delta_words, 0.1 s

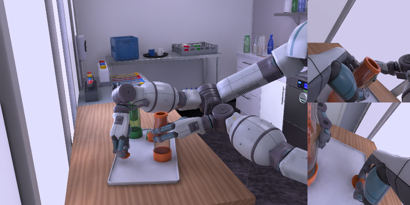R -148 542 1080, 0 100 0, -24 1 -97, 0, tips 24 43 132, 27 71 135, 9 55 81. L 6 451 1093, -78 34 52, 56 3 82, 54, tips 27 -20 153, 31 -93 154, 5 -95 154. Camera 576, -1 29 96, 100 5 0

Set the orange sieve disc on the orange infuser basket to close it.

R right 6 up 10 away 1 tipaway 0t501503499i500498499m500500500 L right 0 tipaway 0 close 15t502464492i499524495m500512497
